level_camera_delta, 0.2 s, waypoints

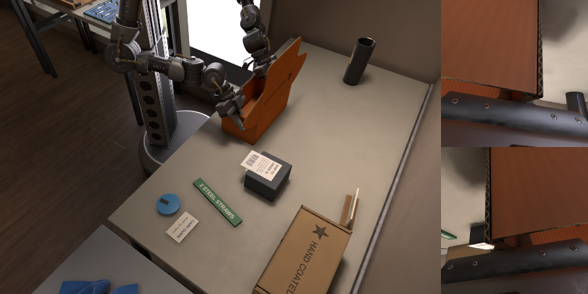R 93 808 791, 50 80 -34, 56 0 83, 13. L 240 809 1005, 49 80 -34, 57 0 82, 9. Base. Camera 884, 1 76 65, 100 -1 0

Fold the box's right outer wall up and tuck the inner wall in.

R500502499500500499500 L501500499500500499491 B500500500
